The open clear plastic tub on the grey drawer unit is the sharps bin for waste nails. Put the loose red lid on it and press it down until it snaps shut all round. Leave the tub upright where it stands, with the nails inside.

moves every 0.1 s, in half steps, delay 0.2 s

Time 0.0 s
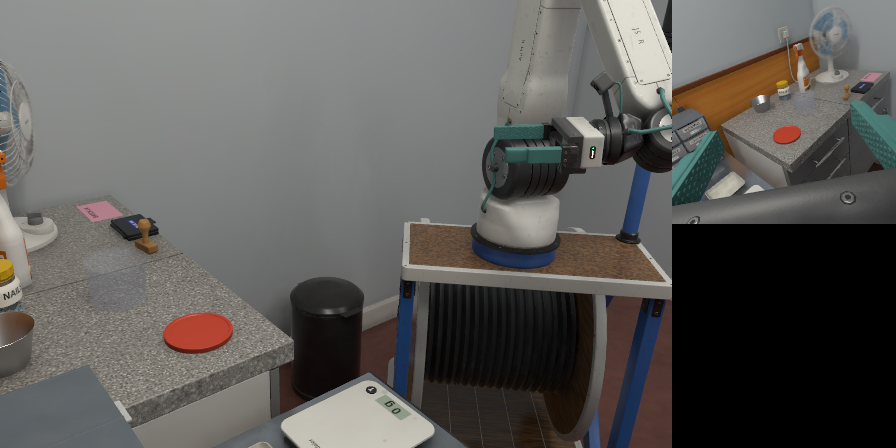C522 R564561467401507510510498599110

hold
R486504500500500498500
R465512500499498492500
R441522498500498488500
R423530499501496484500
R411534499499496480500
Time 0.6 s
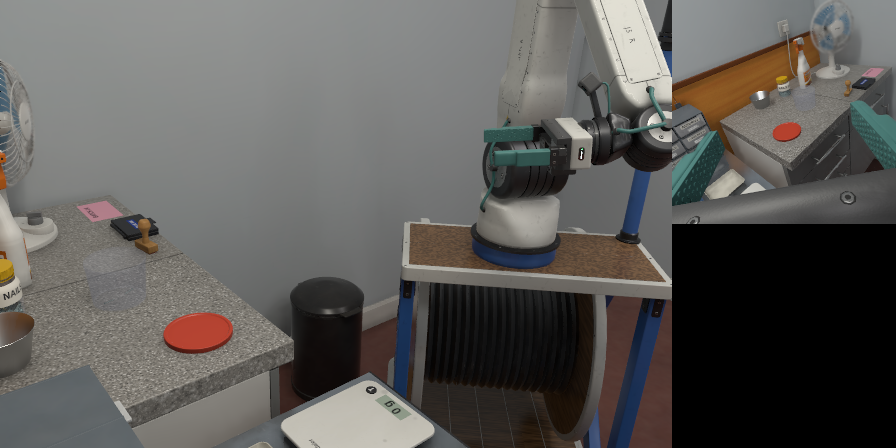C522 R558562467401511510509498600110

R407536499499496480500
R407536497499494480500
R407536499499494480500
R409534499499496480500
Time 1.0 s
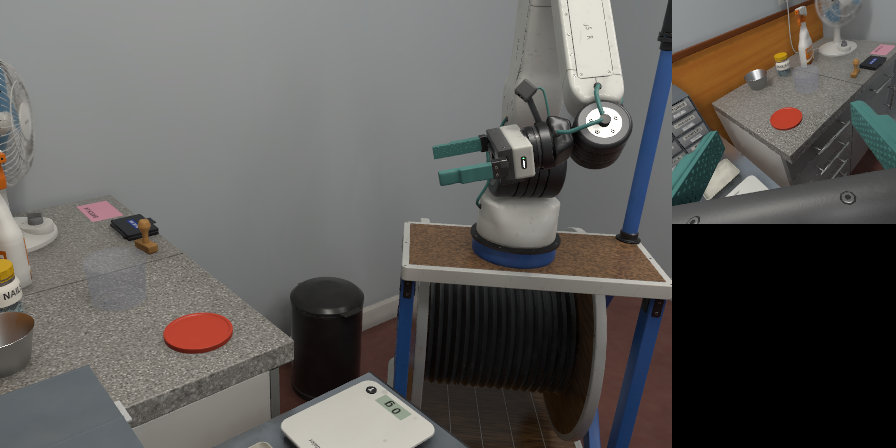C522 R538570467403525507507497600110

R407536497499496480500
R407536499499496480500
R407536499499494480500
R407534497499494480500
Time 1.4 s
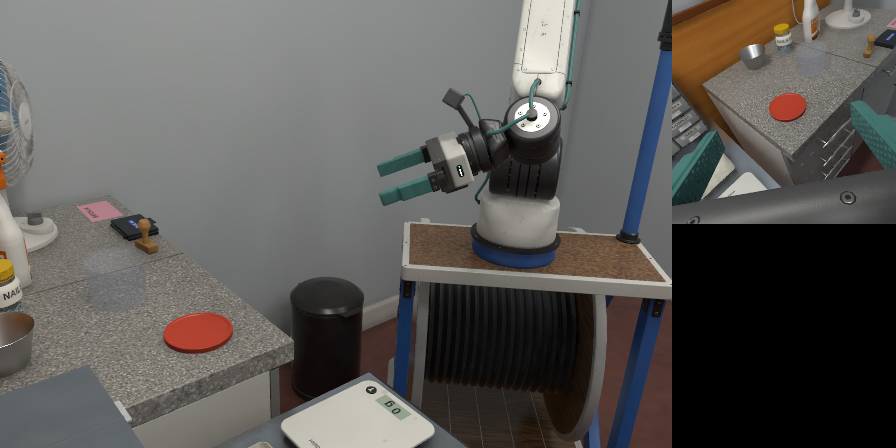C522 R517578466408540504503496600110

R407534497499496480500
R407534497499496480500
R409534499499496480500
R409536499499496480500
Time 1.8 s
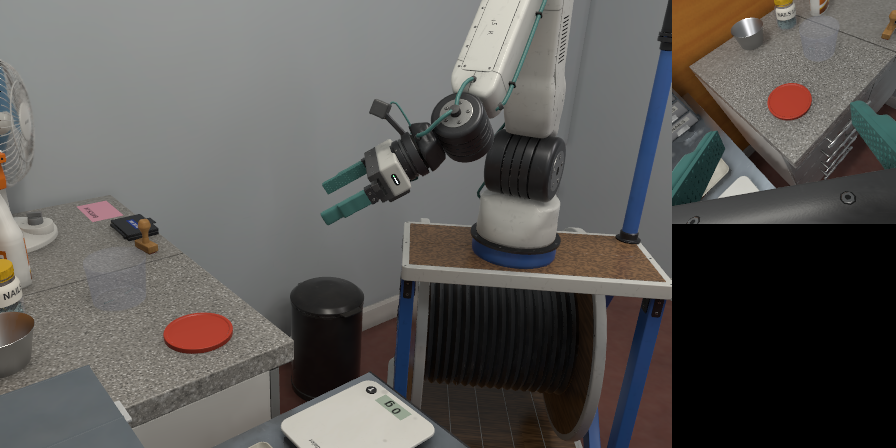C522 R499585466415552502500496600110

R407536497499496480500
R409540497499496480500
R413542498499496482500
R415550498499496484500
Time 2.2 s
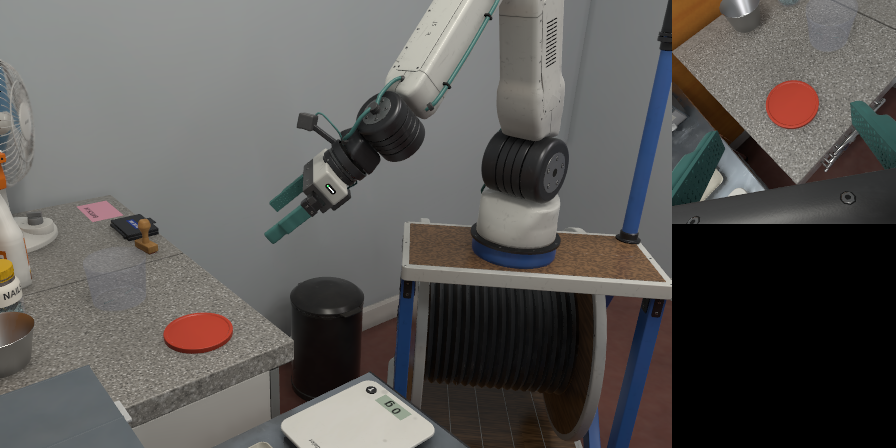C522 R476594465425567499496497600110

R417556498499496484500
R423562499499496484500
R429566500498496486500
R433568499500498486500
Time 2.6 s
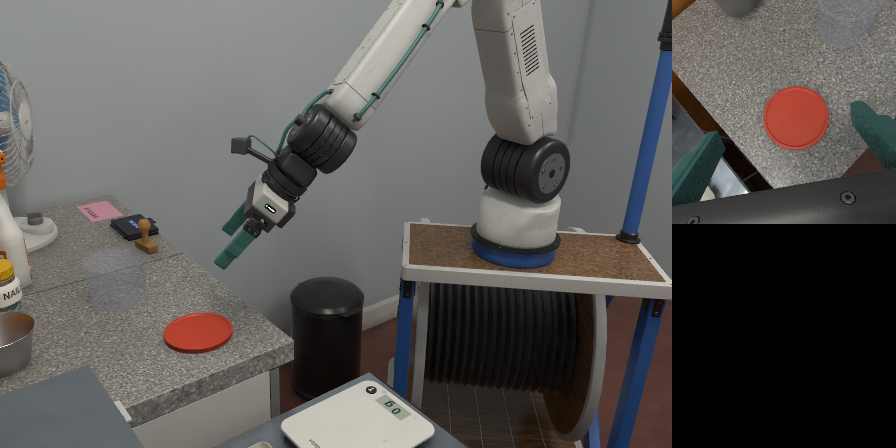C522 R457606465436576496492499600110

R439568498500498488500
R454558498499498492500
R467542501501498494500
R482524499
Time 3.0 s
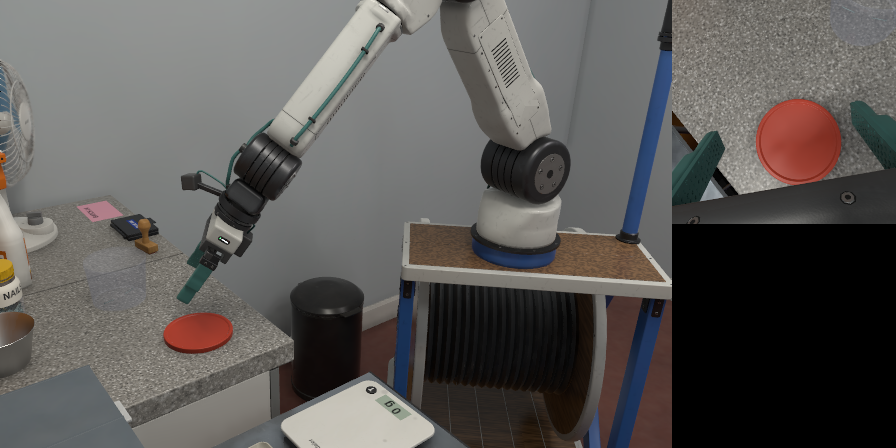C522 R443622465444583495490500600110

hold
R500498500498500500500
hold
hold
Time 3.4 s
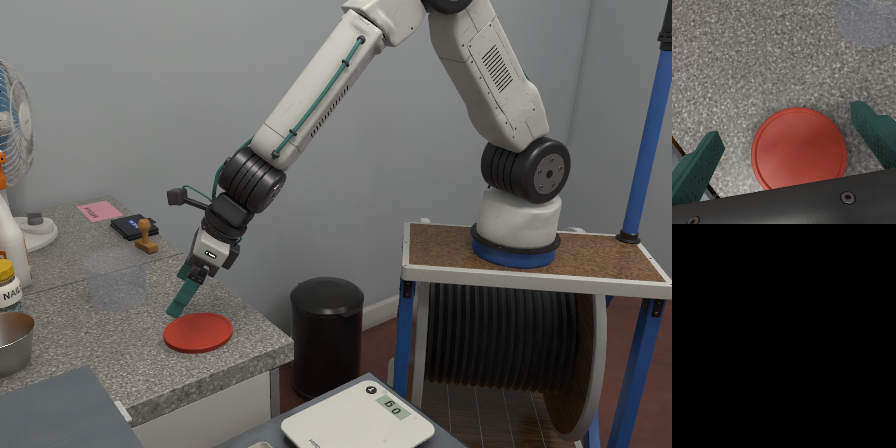C522 R439626465446584495490500599110

R502504500500500498500
R498516502501500492500
R494530501502500486500
R494544501503500482500
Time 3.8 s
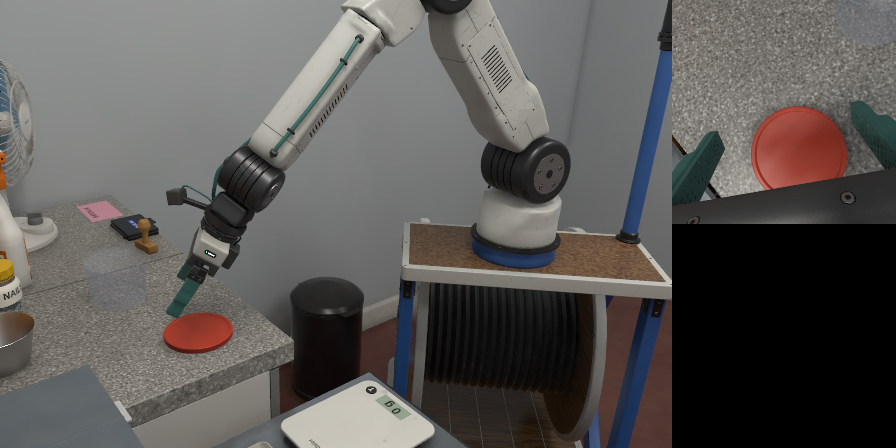C522 R439626465446584494490500599110

R496550501503500480500
R498550500500500486500
R500544500499500492500
R502536502
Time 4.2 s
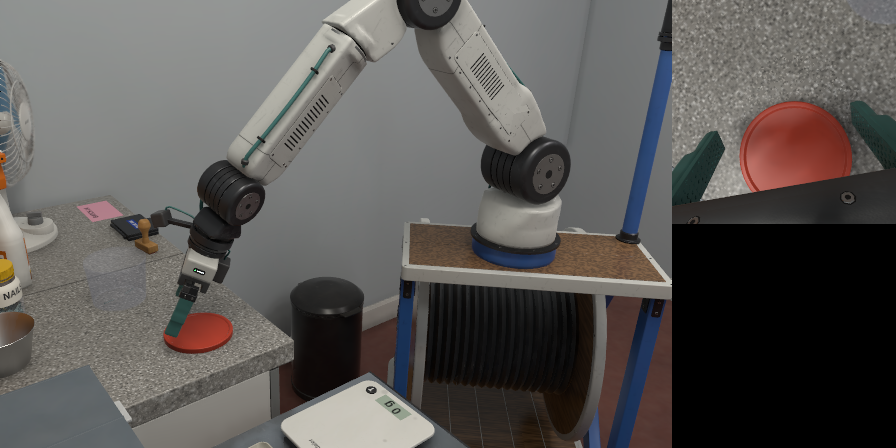C522 R438637465459591496490500599110

R502526500
R502514500
hold
hold
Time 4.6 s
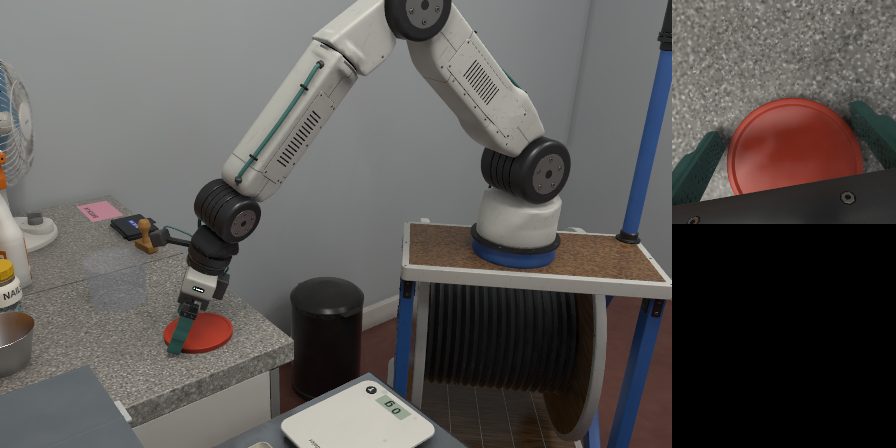C522 R438644465461592496490500599110

hold
R500498500
R498498500500500500497
hold
R500500500500500500497
hold
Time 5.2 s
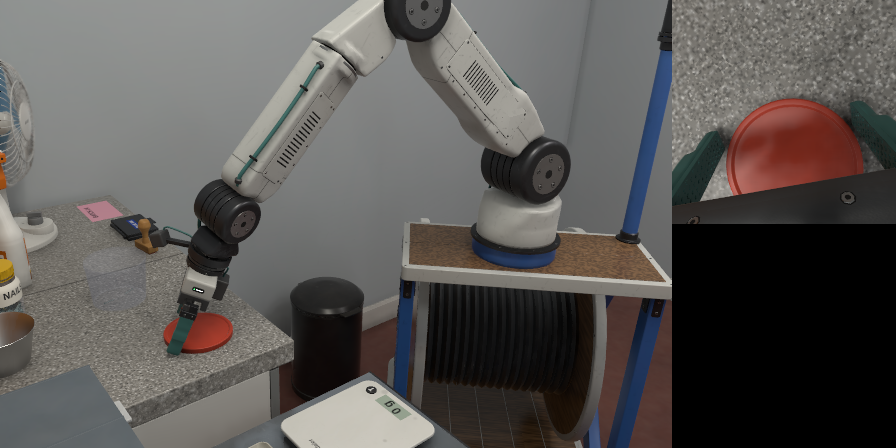C522 R438644465461592496490500599110

R500498500500500500497
hold
R500500500500500500497
hold
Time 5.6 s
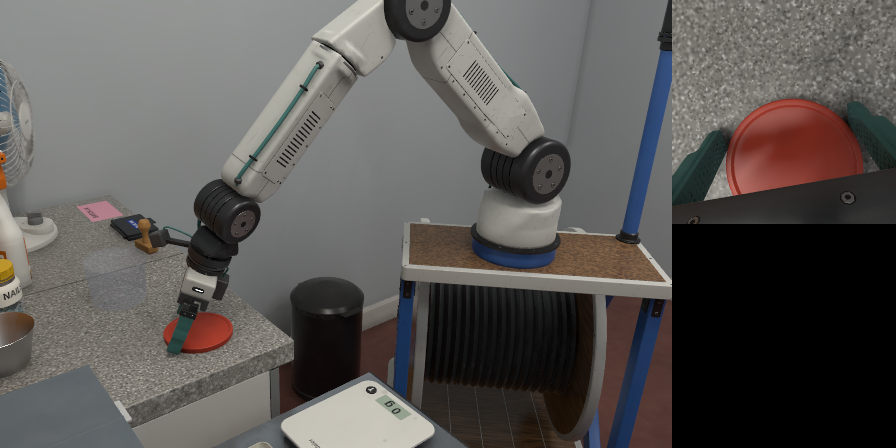C522 R438644465461592496490500599105

R500500500500500500497
R500498500500500500497
R500498500500500500497
R500500500500500500497
R500500500500500500497
R500496500500500500497
R495478503500500500497
R487456508500500500497
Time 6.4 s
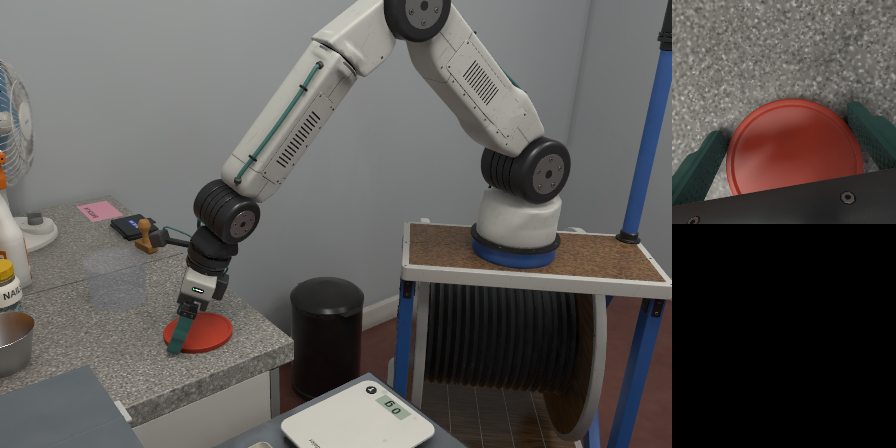C522 R438644465461592496490500599105

R479436515500500500497
R473426518500500500497
R462424524500502502497
R451432528499504504500
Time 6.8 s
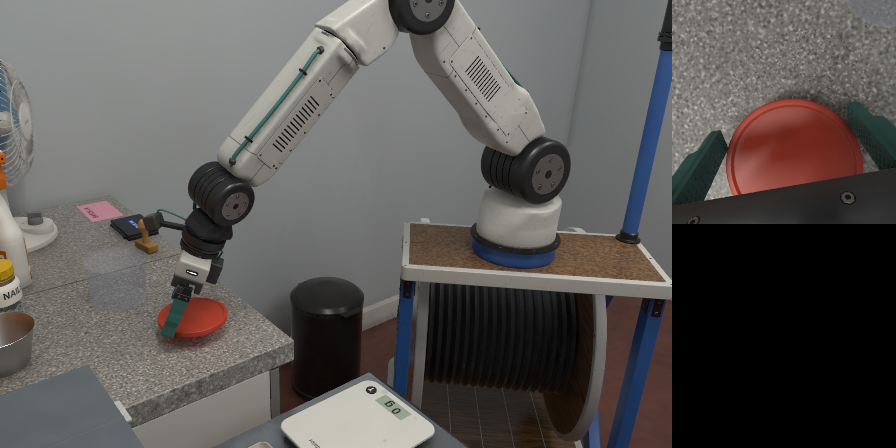C522 R436637466461592496490500599105

R439442537501504506500
R428456543501506508500
R423472546500508510500
R423484546500508512500
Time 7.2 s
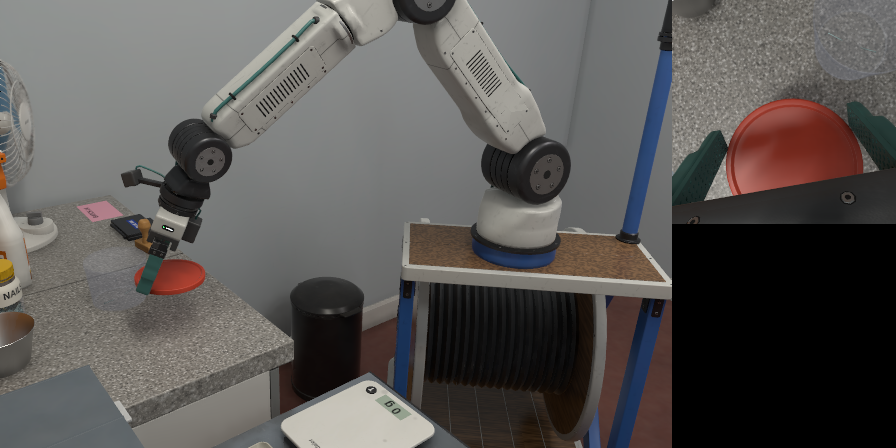C522 R425620473458591497492500600105

R439490537498506510500
R459496526499504508500
R480498513
R493500503
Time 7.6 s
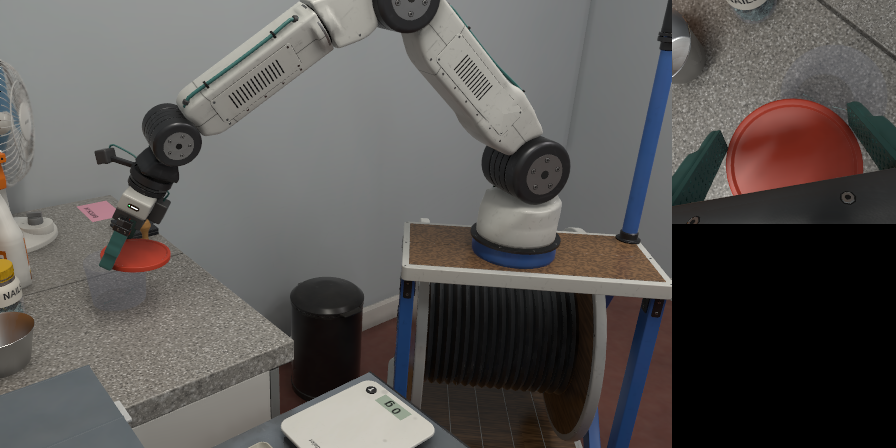C522 R409615483452588499497500600105

R500500500
hold
R500500502
R488504512501500496500
R473508526500500490500
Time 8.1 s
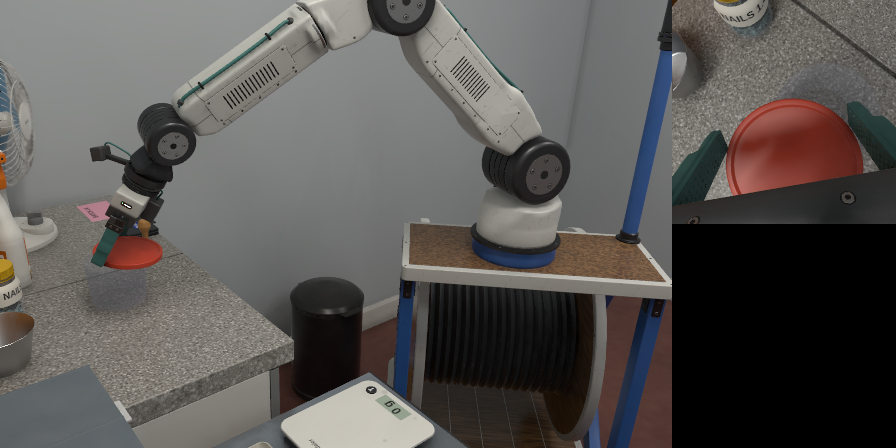C522 R406615484450587499498500600105

R464510537500500488497
R461510538500500488497
R468518531500500490500
R480524523501500494500
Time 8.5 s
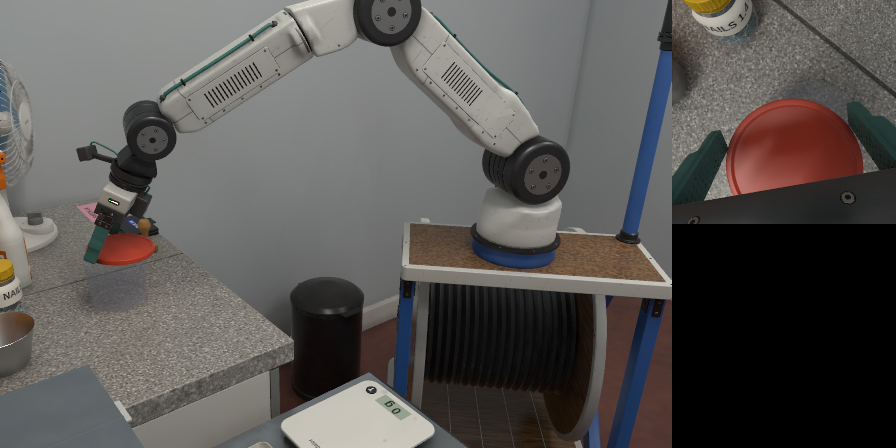C522 R400617491457590499498500600104

R490522511501500496500
R497518504
R500518500
R500516500500500500510
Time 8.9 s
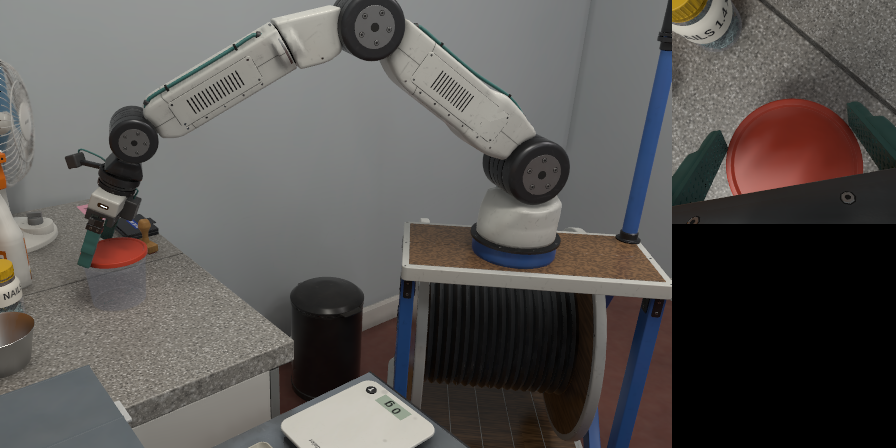C522 R396622495461592499498500600104

hold
R500502500
hold
hold
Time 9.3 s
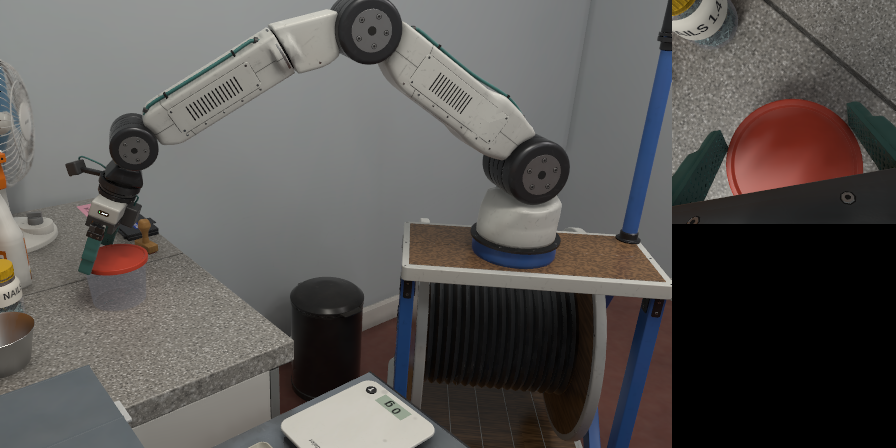C522 R396624495461592499498500600104

hold
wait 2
R502482500500500502470
R502466500
R508470501501500508500
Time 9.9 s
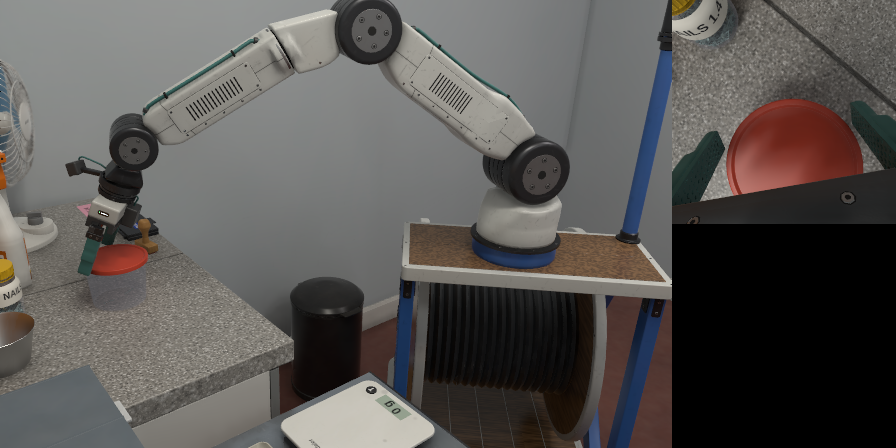C522 R396624495461592499498500600110

R516488501500500514500
R520494499499500516500
R520498499500500514500
R518500499500500514500
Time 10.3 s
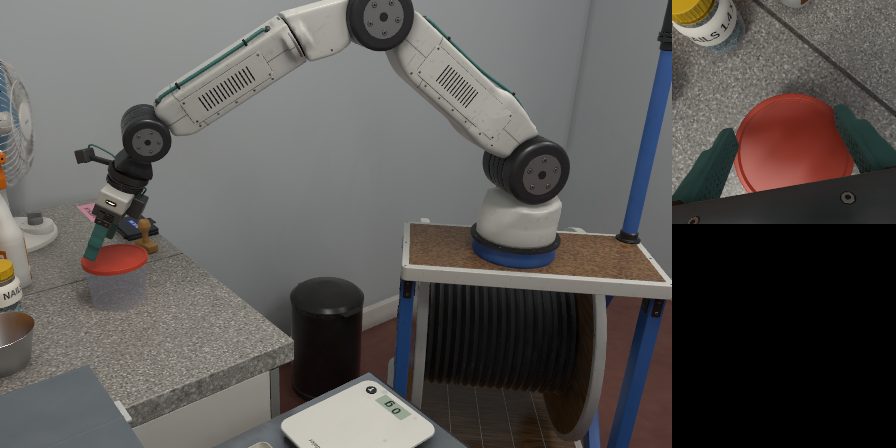C522 R398619495454589499498500600080

R514500498500500512500
R509498497
hold
hold
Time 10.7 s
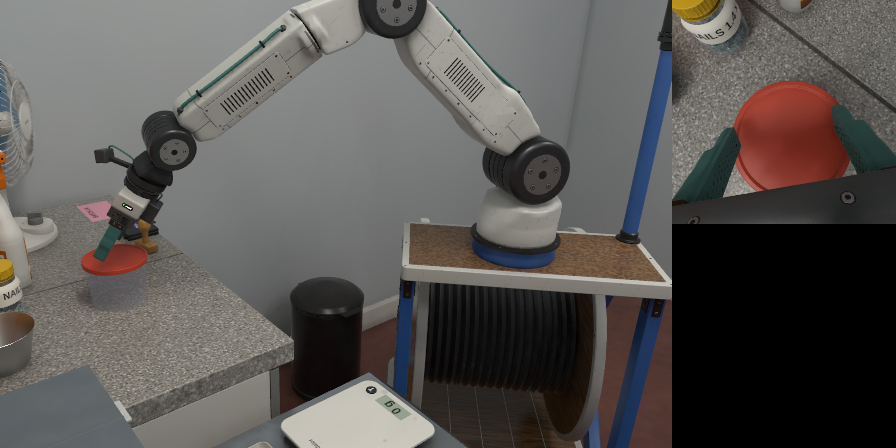C522 R402619494446584499498500600080

hold
R502512502
R504522503
R502522502
R500518502
